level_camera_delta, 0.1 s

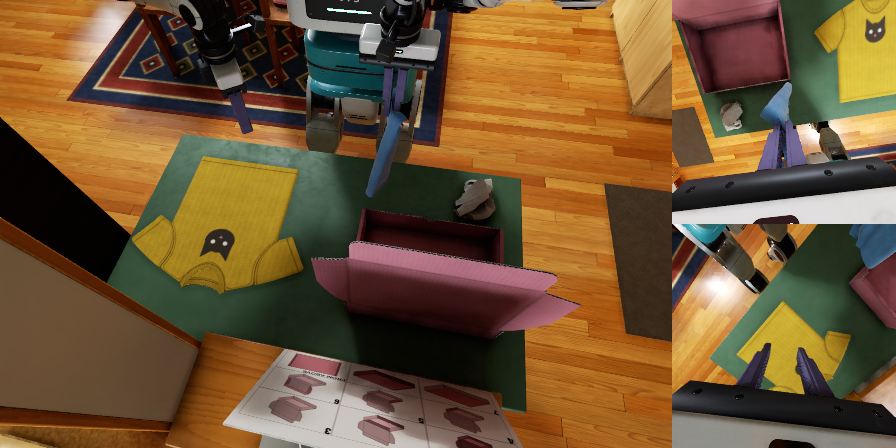R -239 631 626, 0 100 0, 38 0 -93, 48. L 85 575 582, 0 100 1, -98 0 22, 7. Base. Camera 903, -4 87 49, 100 5 0

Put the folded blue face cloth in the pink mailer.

R500500500 L509495480500500500501
